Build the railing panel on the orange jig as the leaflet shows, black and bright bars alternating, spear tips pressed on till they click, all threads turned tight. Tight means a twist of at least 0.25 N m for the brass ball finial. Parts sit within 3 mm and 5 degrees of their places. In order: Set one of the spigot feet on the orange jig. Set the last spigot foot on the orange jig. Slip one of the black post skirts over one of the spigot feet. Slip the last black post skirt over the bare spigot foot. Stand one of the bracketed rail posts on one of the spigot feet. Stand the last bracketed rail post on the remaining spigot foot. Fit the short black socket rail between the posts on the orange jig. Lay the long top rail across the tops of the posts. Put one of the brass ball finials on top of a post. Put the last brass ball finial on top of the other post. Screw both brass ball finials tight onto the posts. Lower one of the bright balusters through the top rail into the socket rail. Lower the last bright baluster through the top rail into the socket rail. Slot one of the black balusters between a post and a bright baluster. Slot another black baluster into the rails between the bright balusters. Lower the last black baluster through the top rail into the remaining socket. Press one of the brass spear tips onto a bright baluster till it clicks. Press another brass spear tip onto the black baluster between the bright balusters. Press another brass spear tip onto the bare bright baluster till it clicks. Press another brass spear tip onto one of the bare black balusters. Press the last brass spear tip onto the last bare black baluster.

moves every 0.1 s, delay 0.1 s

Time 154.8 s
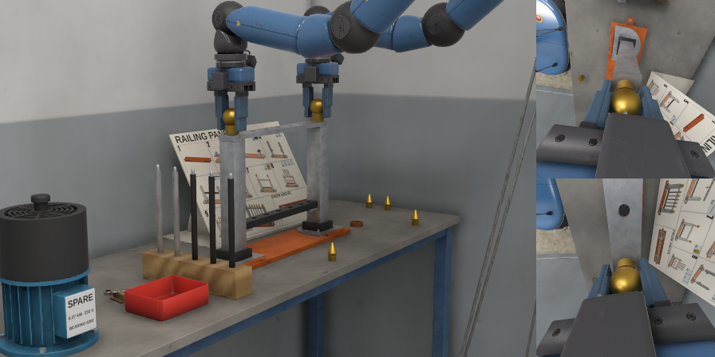C509 R531541743500600500424500565039e599486700 L481542675500600501435500576039e541488622

R501499500500554500500 L501499499500554500500
R501499500500555500500 L501499499500555500500
R502499499500554500500 L501499499500555500500
R502499499500554500500 L501499499500554500500
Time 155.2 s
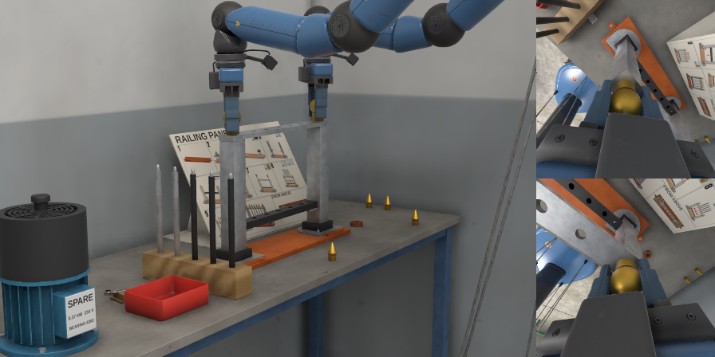C509 R531541744500600500497500600039e599487700 L481542675501600500513499599039e541488622

R501499499500555499500 L501499499500554500500
R501499499500554499500 L501499499500554500500
R501499499500554500500 L501499499500555500500
R501499499500555500500 L501499499500555500500
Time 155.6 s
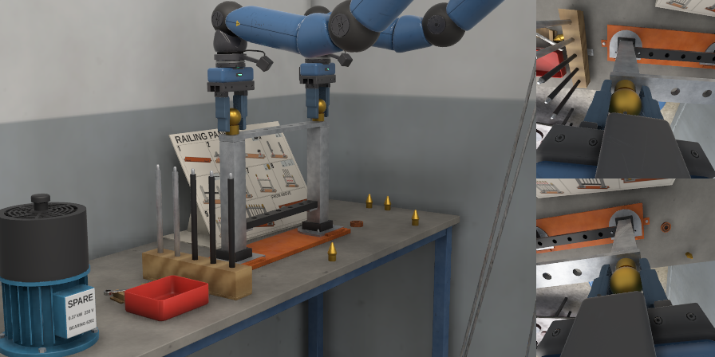C509 R532541744500600500572500570039e599486700 L481542675501600500582500558039e541488623

R501499499500555500500 L501499499500554500500
R501499499500554500500 L500499499500554500500
R500499499500554500500 L500499499500554500500
R500499499500555500500 L500499499500555500500
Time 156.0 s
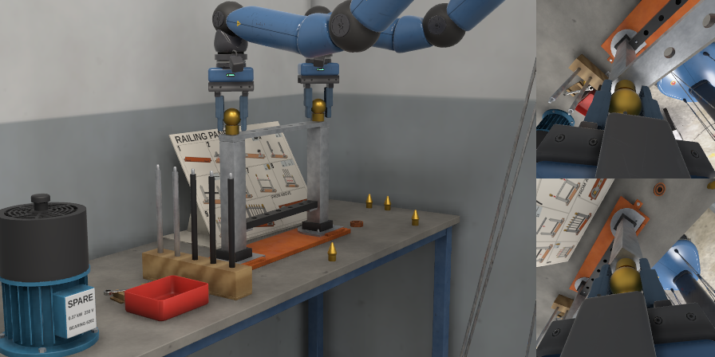C509 R532542744500600500600500504039e599487700 L481542675500600499599500488039e541488623

R500499498500555500500 L500499499500555500500
R501499498500554500500 L500499499500554500500
R500499498500554500500 L500499499500554500500
R500499498500554499500 L500499499500554500500
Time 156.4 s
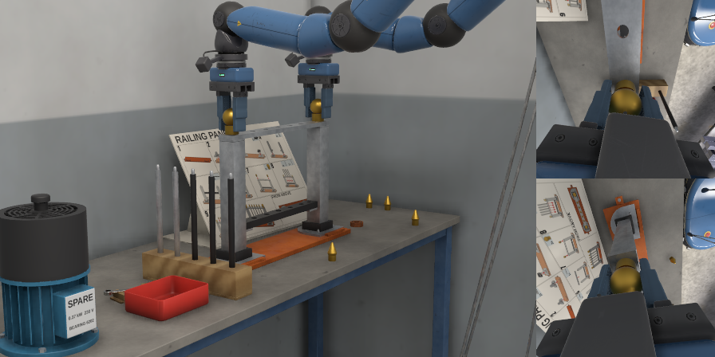C509 R532542744499600500562500421039e599487700 L481542675500600499549499413039e541488623

R500499499500554499500 L500498499500555500500
R500499499500554500500 L500498499500555500500
R500499499500551500500 L500498499500550500500
R500499499500532500500 L500498499500531500500
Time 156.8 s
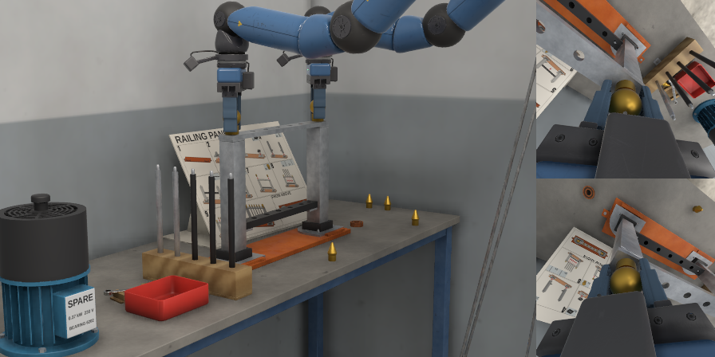C509 R532542744500600500484500401039e599487700 L481542675499600500469499405039e541489622

L500498499500511500500
hold
hold
R500499499500500500512 L500498499500500500512
hold
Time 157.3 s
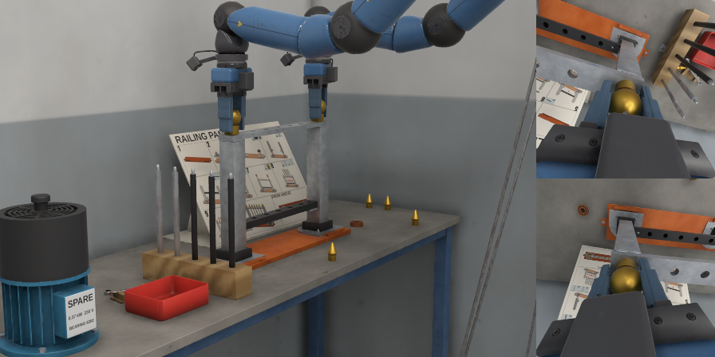C509 R532542744500600500466500406039e599487700 L481542675499600500452500412039e541489622

hold
hold
hold
hold
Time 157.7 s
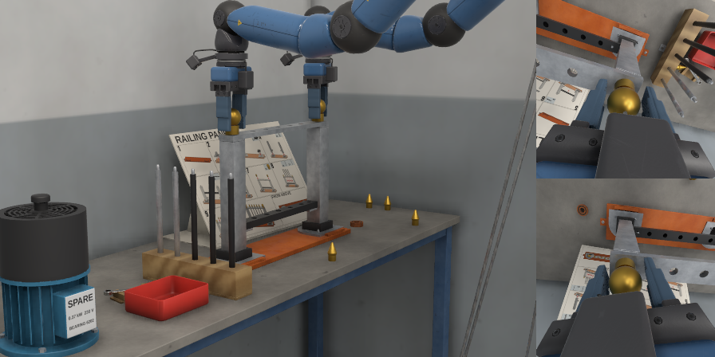C509 R531541743500600500466500406051e599486700 L481541675499600500452500412051e541489622

R501499500500497500500
R501499500500479500500
R501500500500459500500 L501500500500497500500
R500500500500451500500 L501500500500479500500
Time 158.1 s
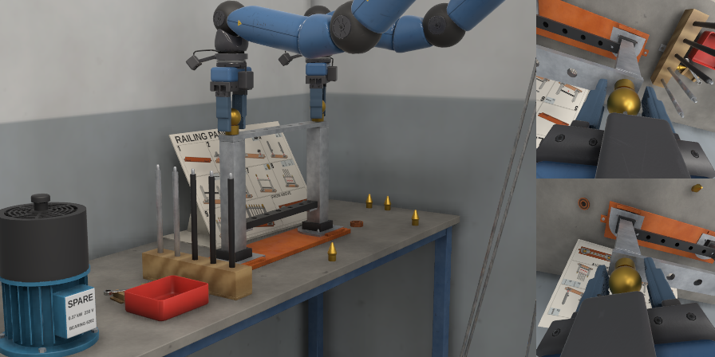C509 R532541743500600500498500400051e599487700 L481542675499600500454500411051e541489622

R500500500500450500500 L500500500500460500500
R500499500500450500500 L500499500500451500500
R500499500500450500500 L500499500500450500500
R500500500500450500500 L500500500500450500500
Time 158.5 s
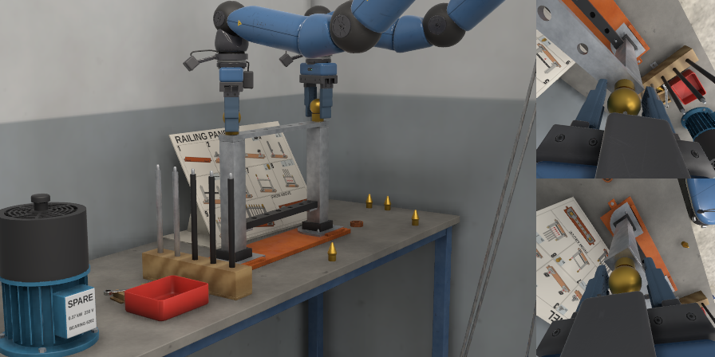C509 R532541743500600500568500427051e599487700 L481542675499600499520499402051e541488622

R500500500500450500500 L500500500500450500500
R501499500500450500500 L500499500500450500500
R501499499500450500500 L500499499500451500500
R500500499500449500500 L501499499500450500500
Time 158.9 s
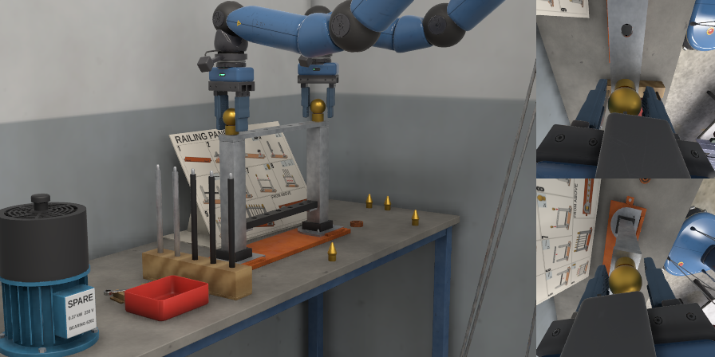C509 R532541743500600500600500495051e599487700 L481542675500600499582499443051e541488623

R500500500500449500500 L501499500500450500500
R500499500500450500500 L500500500500451500500
R500499500500450500500 L500500500500450500500
R500500500500450500500 L500499500500450500500
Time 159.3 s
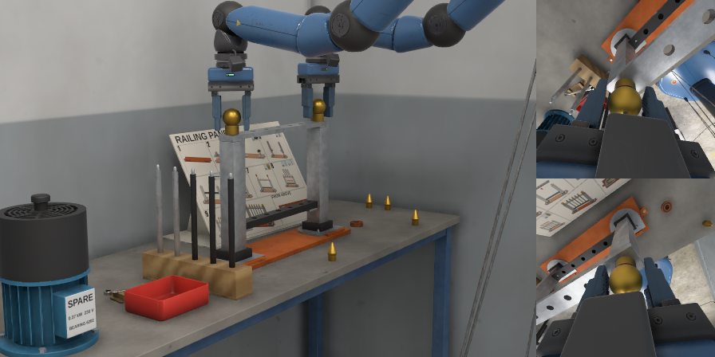C509 R532541743500600500575500566051e599487700 L481542675501600499599500517051e541488623

R501500500500450500500 L500499500500450500500
R501499500500450500500 L500500500500450500500
R500499499500450500500 L501500500500450500500
R500500500500450500500 L501499500500450500500
